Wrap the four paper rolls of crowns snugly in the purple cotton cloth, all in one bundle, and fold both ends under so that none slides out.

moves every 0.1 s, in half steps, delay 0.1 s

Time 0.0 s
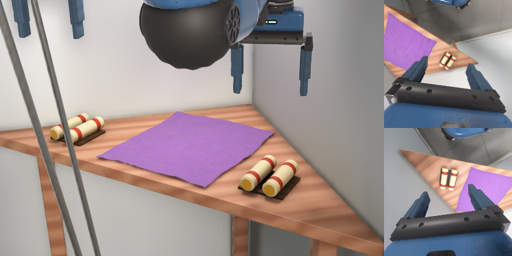C523 R530572468500600500402500518094e500527395 L434556505500600500402500518094e403521435

hold
R500504500 L500504500
R500518500e500518500 L500518500e500518500
R500536500e500536500 L500536500e500536500
R500546500e500544498 L500548500e500544498
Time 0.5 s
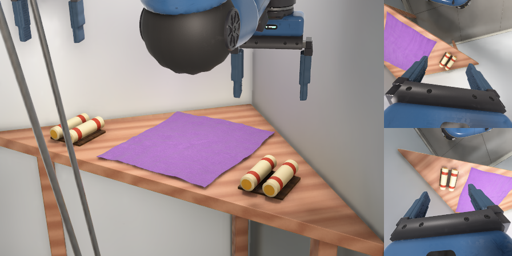C523 R530577468500600500402500518094e500531395 L434561505500600500402500518094e403525435

R500548500e500542498 L500548500e498542498
R500546500e500542498 L500544500e500542498
R500540500e500542500 L500540500e500542500
R500532500e500542500 L500532500e502540502
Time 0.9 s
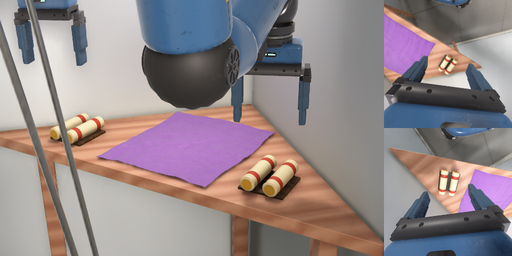C523 R530587469500600500402500518094e500540395 L434571505500600500402500518094e403534434

R500516498e500530500 L500516498e502530502
hold
hold
L498500500
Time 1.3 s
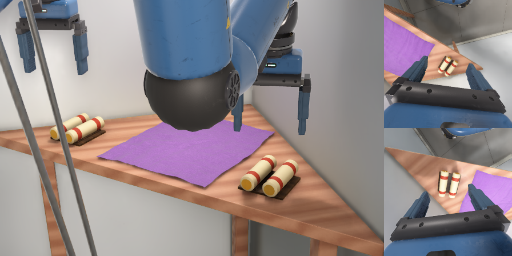C523 R530589468500600500402500518094e500544395 L434573505500600500402500518094e404538435

hold
R498500500500500500496 L500500500500500500496
R498504502502504498500 L501506506502504498500
R495508503504508499480 L501514516504508499480
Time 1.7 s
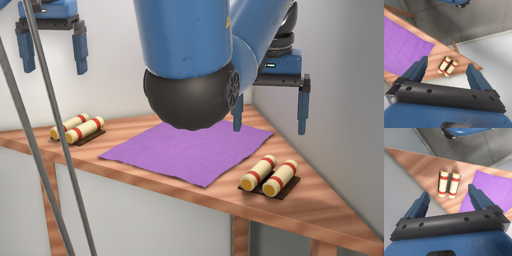C523 R530589468500600500402500518094e500544395 L434573505500600500402500518093e403538435

R491512507511514498500 L503526529509514497500
R488516510515522494463 L507538544515522494483
R484522511517526493500 L507546552517528493500
R483524513519528493475 L509548556519530493484
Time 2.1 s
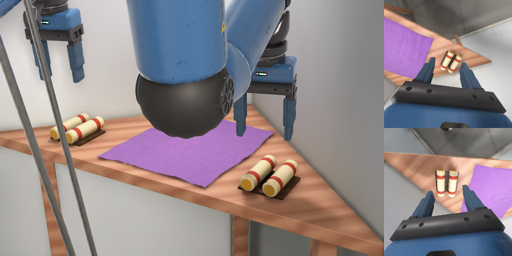C523 R528592470504600508405501531061e499545392 L435580513504600508405501531059e403537435

R487526514519526493500 L509552556519528493500
R495530517515522494496 L509554552517524493496
R501534518511516496500 L511556541513518494500
R507534519 L511558530507510497500
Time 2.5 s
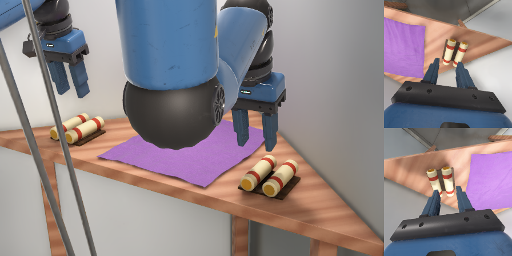C523 R526600474512597520413500549040e496545386 L437593525512597519414500550042e403536439

R506522513502502498500 L511552520
R503508505 L508542514
L505526505502500500500
hold
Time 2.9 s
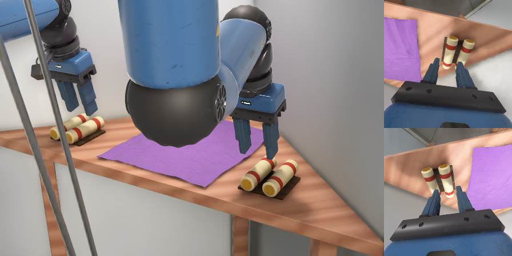C523 R527603476512597521413500550040e497545387 L439602528512597520414500552042e404534442

L500500500
hold
hold
L498498500
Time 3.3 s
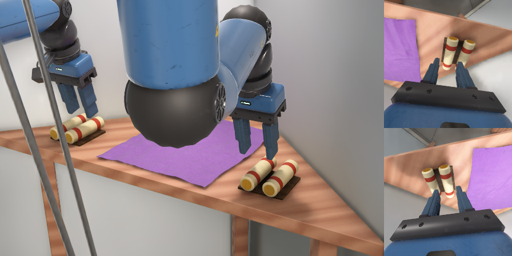C523 R527603476512597521413500550040e496545387 L439603528512597521414500552042e404534442

R498500500 L496498497 B501501498
R496498499500498500500 L495500493 B503501497
R494498497 L492500490500498500500 B504502495
R494500499500498500500 L490500490500496500500 B505502494
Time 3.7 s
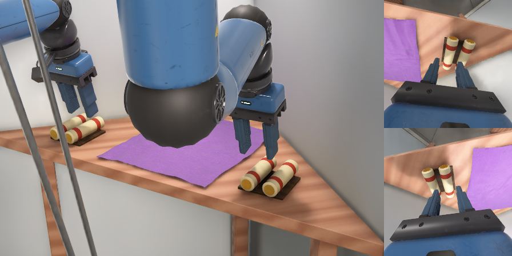C523 R527602476512597521413500550040e496545387 L439603528512597521415500552042e404534442

R492502499500496500500 L488500488500496500500 B506503492
R490500496 L484500485500496500500 B507504491
R491500494500496500500 L482500485500496500500 B507504490
R489498494500494500500 L479502482500496500500 B508504489
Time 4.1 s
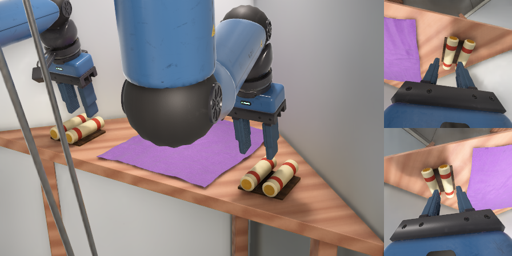C523 R527603476512597521413500550040e495545387 L439603528512597521414500552042e403537442

R487500494 L477500478500496500500 B510505487
R487500494500496502500 L478500476500494500500 B511506486
R487500496500494500500 L477500478500494500500 B511506485
R487500496500492500500 L474500475500494500500 B512506484
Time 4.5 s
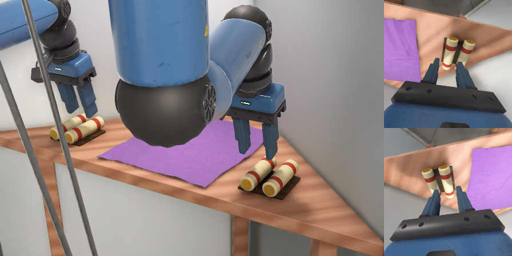C523 R526603476512597521413500550040e493545388 L439603528512597521414500552042e401540442

R485500493500492500500 L471500471500494500500 B513506483
R483500491500494500500 L471500471500492500500 B513506483
R483500491500494500500 L471500471500492500500 B513507482
R483498491500492500500 L471500469500492500500 B514507481
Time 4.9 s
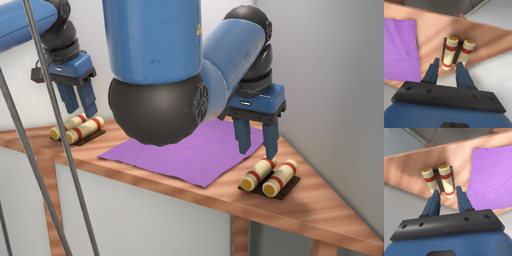C523 R526603476512597521413500550040e492545388 L439603528512597521414500551042e399542443

R481498493500492500500 L469500468498492500500 B515508481
R481500493500492500500 L467502468498492500500 B515508481
R481502493500492500500 L467502470500492500500 B515508481
R481500493500492500500 L467500468500492500500 B515507480
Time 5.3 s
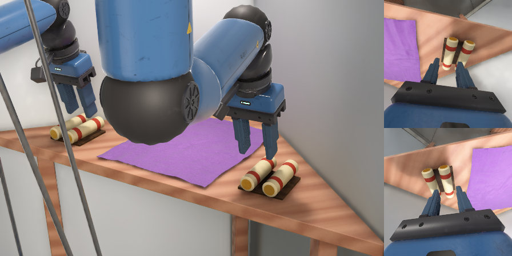C523 R526603476512597521413500550040e490545389 L439603528513597521414500551042e397544444

R483500491500492500500 L469498466500492500500 B515507480
R483500491500492500500 L469500466500492500500 B515507480
R481500491500492502500 L469500468500492502500 B515507481
R481498493500492502500 L469500470500494502500 B514507481
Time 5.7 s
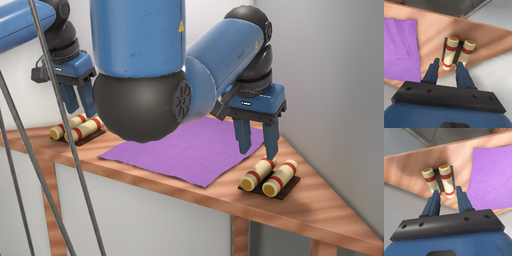C523 R527603476512597521413500550040e488545390 L439603528513597521414500551042e394545445

R483500493500494500500 L469500470500494500500 B514507482
R483500491500494500500 L471500471500492500500 B514507482
R485498491500492500500 L473500471500492500500 B513507483
R485500493500492500500 L474500473500494500500 B512507483
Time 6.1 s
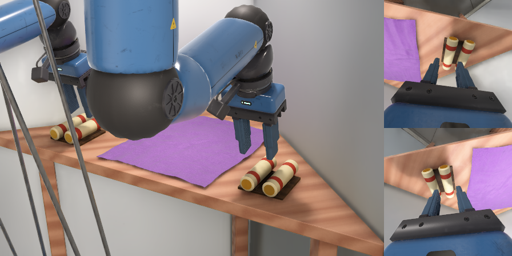C523 R527603476512597521413500550040e486545391 L439603528512597521414500551042e392545446

R485500493500494500500 L474500473500494500500 B512506485
R487500494500494500500 L476500476500494500500 B511505485
R489500496 L479500478500494500500 B510505487
R489500494500496500500 L481500480500496500500 B509505488
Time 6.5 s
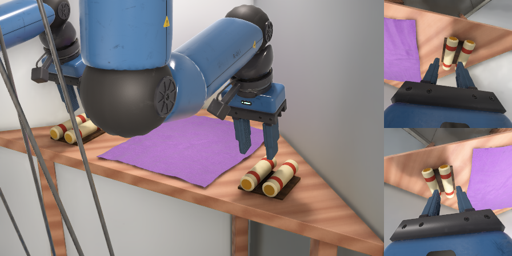C523 R527603476512597521413500550040e484544392 L439603528513597521414500552042e390544447

R489498494500496500500 L481500482500496500500 B509504489
R490498496500496500500 L483500483500496500500 B507504490
R492500497500496500500 L486498485 B506504491
R494500497 L488498488500498500500 B505503493
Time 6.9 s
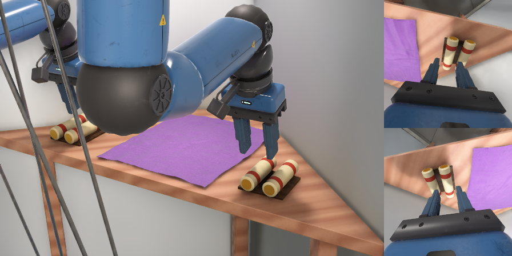C523 R527603476512597521413500550040e483544393 L439603528513597521414500552042e389544448

R494500497500498500500 L491498492 B505502494
R496500497 L493500493500498500500 B503501496
R498500500500498500500 B502501497
L498500498
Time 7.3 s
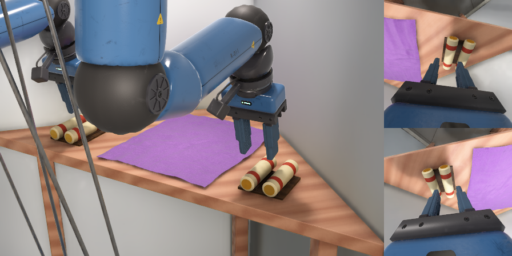C523 R527603476512597521413500550040e482544393 L439603528513597521415500552042e388543449

hold
hold
hold
hold
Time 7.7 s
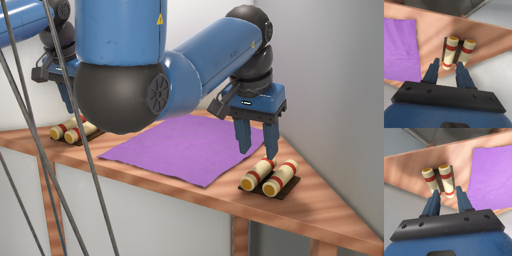C523 R527603476512597521413500550040e482544393 L439603528513597521415500552042e388543449

R500506500500500500497 L500506502500500500496
R500514502 L500514502500500500493
R501522504 L500522502500498500500
R501528504500500500497 L500528502
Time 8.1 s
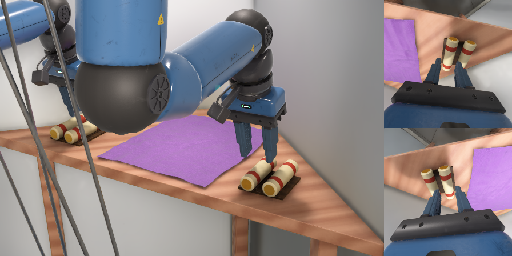C523 R527605476512597521413500550037e482544393 L439605529513597521415500552035e388543449

R500530502 L500532502
R500530500 L500530502
R500526500 L500526500
R500520500 L500520498
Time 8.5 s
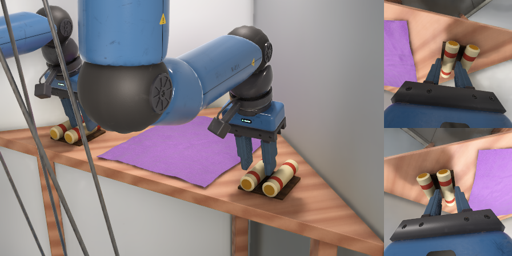C523 R527612477512597521413500550034e483544394 L439612529513597521414500551035e389543450

R500510498
L500502500
hold
R500500500500502500466 L498500500500500500466
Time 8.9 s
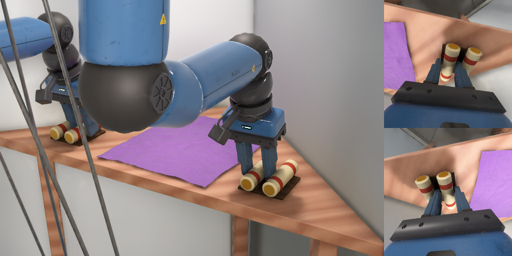C523 R527614476512597521413500550034e483544395 L439614529513597521414500551035e389543450

hold
hold
hold
hold
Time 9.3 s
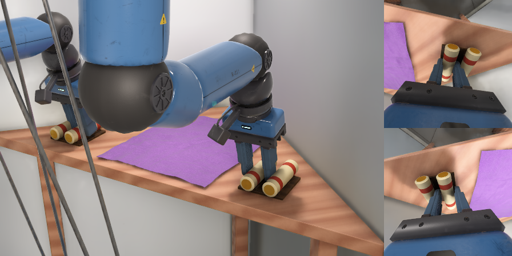C523 R527614477512597521414500550027e483544395 L439614529513597521414500551027e389543450

hold
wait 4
R500490500 L500490500
R500480500 L502478498
R499468506502498500500 L513468498500496500500
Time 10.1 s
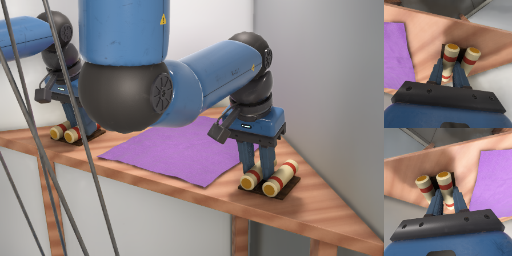C523 R527613477512597520414500550027e483544395 L439612529513597521414500551027e389543450

R498462510500494500500 L526464492500488500500
R501468518500490500500 L549470486500480500500
R501482527500488500500 L572484480500472500500
R502492533500486500500 L585494478500466500500
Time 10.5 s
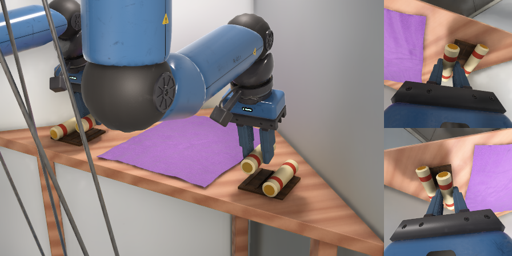C523 R527606479511597521411500546027e484544396 L447606526510597522409500541027e388544453

R502496537502486500500 L589498477500464498500
R502498535502486500500 L592500475500464498500
R502496535500484500500 L590498473500464500500
R500496535500484500500 L590498471500464500500
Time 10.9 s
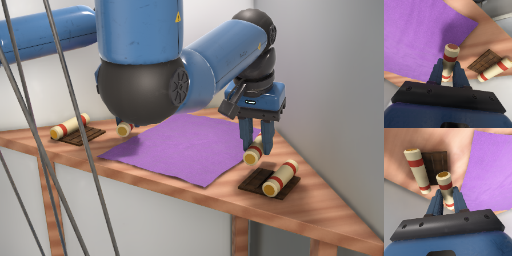C523 R527606487508597522407500536027e487545401 L467607521503597524401499515027e395545463

R500496535500484500500 L588500473498464498500
R500496535500484500500 L581506477498468498500
R502496535502486500500 L568512483500476498500
R502496535502486500500 L548520490500486498500
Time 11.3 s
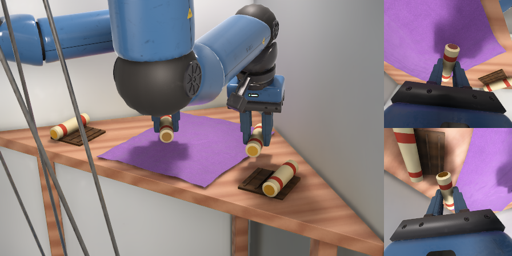C523 R528606496505597523403500523027e491545410 L487609516497597524401500488027e415544472

R500496535500484500500 L529528497500492500510
R498496534500484498500 L512524500500498500506
R500496535500484498500 L504516501
R500496535500484500500 L500510498
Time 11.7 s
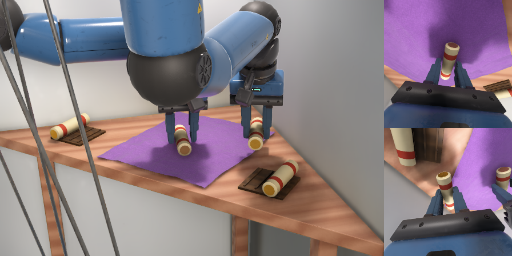C523 R528606504503597524401500511027e494544417 L491614516496597524401500485036e420542474

R500496535500486500500
R502496533500486500500
R502494535502484500500 L498496500
R502496535502484500500 L498486500
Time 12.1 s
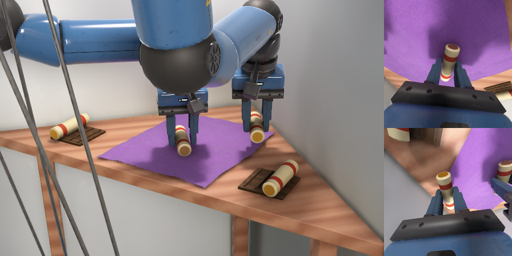C523 R528606511500597524400500501027e496544423 L491615515496597524401500486033e420542474

R500496535500486500500 L496474501
R495496532500486500500 L481464505500504500500
R487496528500486500500 L461460512500512500503
R463498516500490500500 L431468521500522500500
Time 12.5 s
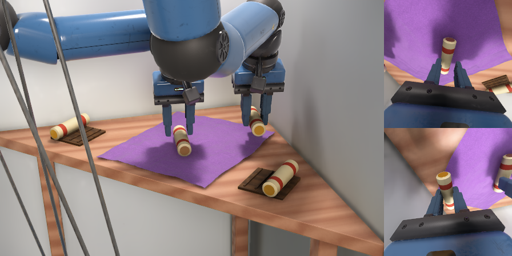C523 R527606519497597524401500488027e499541431 L487607517498597524401500490033e415544472

R436500505502494500500 L406480528500532500500
R414504491 L391490532500536500500
R407506486 L385492533500538500505
R417516486 L382494535502538500500
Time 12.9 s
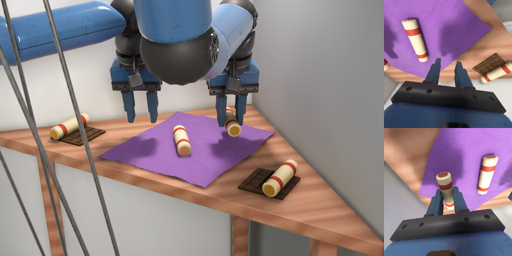C523 R510607518497597524401500486027e494543427 L465604524504597523401501516038e397545464

R437522489 L384494535502538500500
R462526496 L387496533502538502500
R482528497498498500510 L393498532502536502500
R494522499498498500506 L410500527500530502500
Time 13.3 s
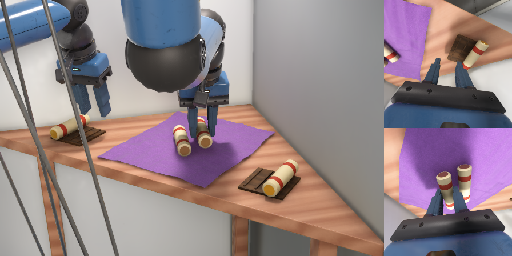C523 R501612517496597524401500485027e492543424 L443603530510597522408500540038e390544454

R498510500500500500500 L434504519500522502503
R500502500 L466504510502512500500
L489502504
hold
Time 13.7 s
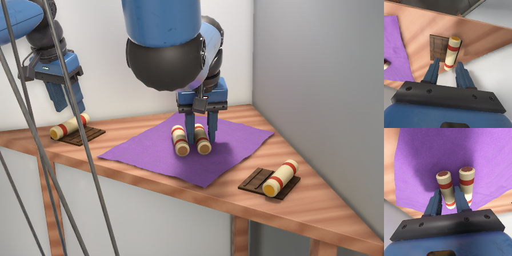C523 R501614517496597524401500485033e492543425 L431604533513597521415501552041e391543448

hold
hold
hold
R500486500
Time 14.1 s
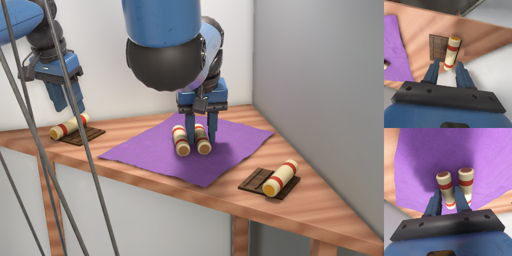C523 R501615517496597524401500485033e492543425 L431604534513597521415500552041e391543448

R503474496
R511462486500506500500
R522458469500514500503
R540468446500522500500
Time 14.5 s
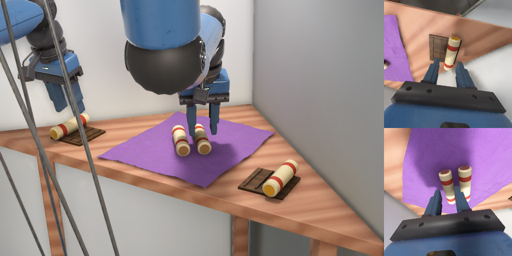C523 R503607514498597524401500490033e492544421 L431604534513597521415500552041e391543448

R556482424500530500500
R566490412500536500500
R571492409500538500500
R571494409500540500500
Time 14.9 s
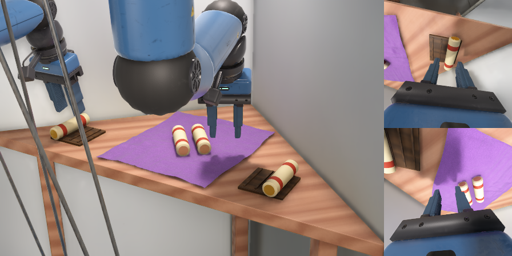C523 R517604496503597524401499515036e489545406 L431604533513597521415500552041e391543448

R569496408500540500504
R567496408498538498500
R563498416498534498500
R550502434498528500500
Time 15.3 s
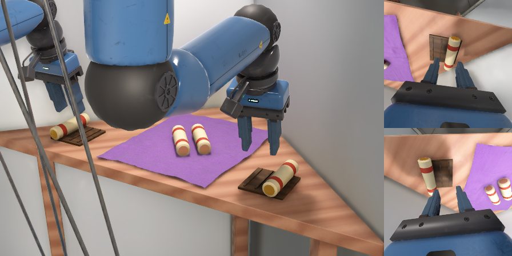C523 R530603478509597522408500540040e484544397 L431604534513597521415500552041e391543448

R536504454500520500500
R520502477500510498500
hold
R500500500
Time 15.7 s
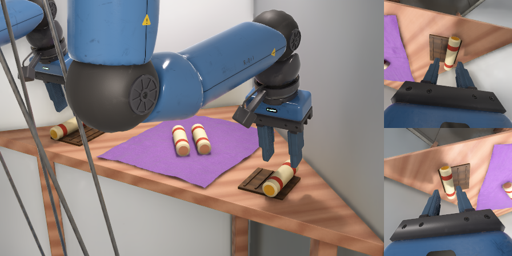C523 R536603470512597521414499551040e479544395 L431604533513597521415500552041e391543448

hold
R500502500500500500497 L498500500500500500497
R500506502 L498504500
R499510504500500500494 L498510502
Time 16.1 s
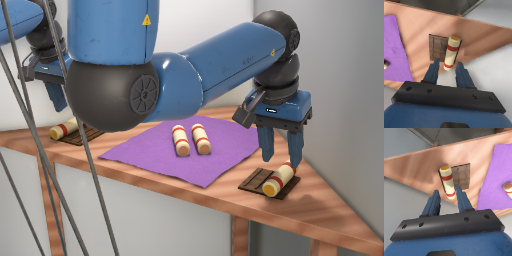C523 R536604470512597521414500551040e480544394 L431604534513597521415500552041e391543448

R499518506500498500500 L495518503500498500500
R499524508 L493524505500498500495
R499528506 L495528503
R500530502 L500530502
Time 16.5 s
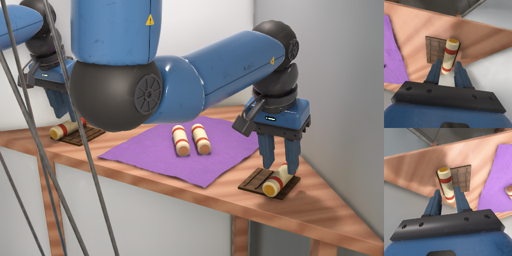C523 R536608471512597521413500550034e480544395 L430608534513597521414500551034e392543448

R500526500 L500526500
R500518500 L500518500
R500510500 L500510498
L500502500
